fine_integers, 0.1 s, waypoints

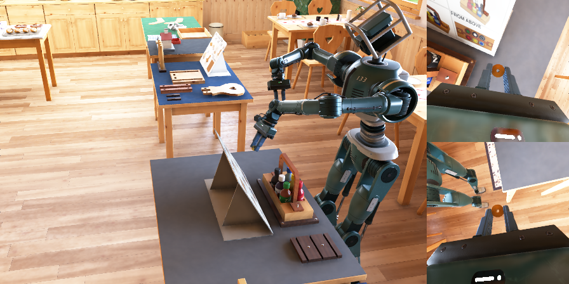R 349 -282 1065, 0 48 -88, 100 1 0, 24. L 572 20 989, 47 10 -88, 19 -98 -1, 25. Base. Camera 1097 1604 1904, -18 -86 -47, -98 20 1
34890,-28176,106451,-19305,-19496,-4970,2434,57185,1967,98903,-29788,-2892,-7613,2536,0,0,0

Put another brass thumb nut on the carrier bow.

34855,-28075,106494,-19379,-19438,-4907,0,57886,12235,103218,-30708,2579,-7671,0,4,5,6
